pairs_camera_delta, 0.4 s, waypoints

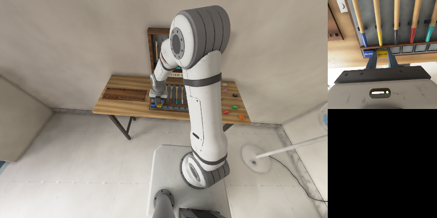R -33 -36 771, -1 56 83, 100 8 -4, 31. Base. Camera 655, 0 -56 -83

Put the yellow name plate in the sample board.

position x=-2 y=+6 z=+8 rotation rx=+0.2 ry=+0.2 rz=-0.5 grip=-30 | base forward=+0 left=+0 turn_left=+0.0
